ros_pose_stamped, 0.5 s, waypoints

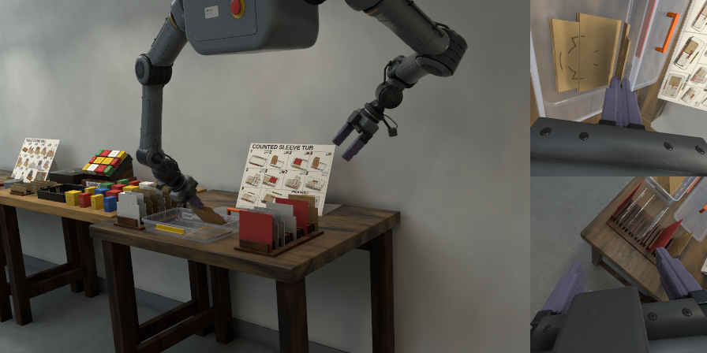R 389 71 1141, -39 56 -74, 53 79 32, 94. L 228 619 921, 67 9 -74, 73 10 67, 0. Base. Camera -917 -1040 1398, 65 73 -19, 74 -67 -6
right_pose: {position: {x: 0.3893, y: 0.0709, z: 1.1413}, orientation: {x: -0.219, y: -0.905, z: -0.242, w: 0.271}}
right_gripper: {position: 0.0940}
left_pose: {position: {x: 0.2277, y: 0.6186, z: 0.9205}, orientation: {x: 0.615, y: 0.702, z: 0.272, w: 0.236}}
left_gripper: {position: 0.0004}
base: {forward: 0.0000, left: 0.0000, turn_left: 0.000}

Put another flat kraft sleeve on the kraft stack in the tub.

right_pose: {position: {x: 0.3894, y: 0.0711, z: 1.1414}, orientation: {x: -0.219, y: -0.905, z: -0.242, w: 0.272}}
left_pose: {position: {x: 0.2275, y: 0.6186, z: 0.9020}, orientation: {x: 0.612, y: 0.706, z: 0.270, w: 0.233}}
left_gripper: {position: 0.0264}
base: {forward: -0.0001, left: 0.0000, turn_left: 0.000}
